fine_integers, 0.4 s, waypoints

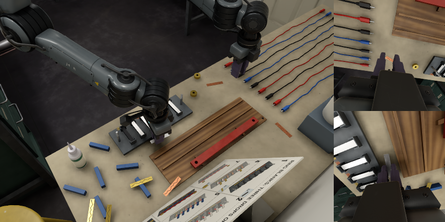R 373 -10 30, 0 0 -100, 100 -2 0, 11. L 309 341 105, 1 0 -100, 15 -99 0, 22. Base. Camera 747 -177 710, -53 28 -80, 47 88 0
37263,-997,3001,-22377,-22034,-13,1088,30880,34074,10550,-31305,-2317,-118,2186,0,0,0

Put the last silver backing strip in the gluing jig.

35640,-2963,5501,-25523,-18288,-69,0,30798,34057,10514,-31304,-2316,-117,2186,-18,18,-3
